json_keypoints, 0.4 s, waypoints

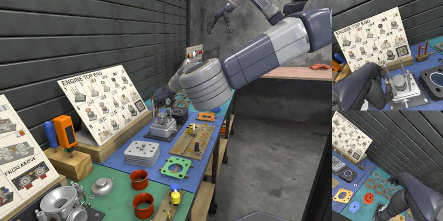R 420 -418 468, 0 0 -100, 100 0 0, 96, tips 15 -12 123, 21 106 124, 4 106 125, -13 107 122, -28 104 102. L 576 8 148, 10 -31 -95, -98 -17 -4, 1, tips 19 -35 107, 19 -57 108, 6 -45 63, -10 -43 56, -22 -42 51. Base. Camera 231 735 457, 39 -84 -37, -91 -41 -4
{"right": {"points": [420.3, -418.1, 588.3, 362.1, -417.9, 468.4, 478.1, -417.9, 468.2], "thumb": [15.0, -12.0, 123.1], "index": [21.1, 105.6, 124.2], "middle": [3.9, 106.3, 125.3], "ring": [-12.5, 106.7, 121.6], "little": [-28.1, 104.4, 102.2]}, "left": {"points": [564.7, 44.6, 262.0, 565.9, 6.0, 147.8, 586.7, 9.7, 148.8], "thumb": [18.6, -34.7, 106.8], "index": [18.6, -56.9, 108.1], "middle": [6.4, -44.9, 63.4], "ring": [-9.9, -42.9, 56.1], "little": [-21.8, -41.5, 51.3]}, "base": [0.0, 0.0, 0.000]}

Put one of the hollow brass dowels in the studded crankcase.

{"right": {"points": [420.6, -418.1, 588.2, 362.3, -418.0, 468.3, 478.3, -418.0, 468.1]}, "left": {"points": [565.0, 44.3, 253.8, 566.8, 5.8, 139.7, 586.5, 9.3, 140.6], "thumb": [21.6, -58.7, 90.6], "index": [23.4, -35.0, 91.8], "middle": [6.4, -44.9, 62.4], "ring": [-10.0, -43.0, 55.7], "little": [-21.2, -40.7, 51.4]}}
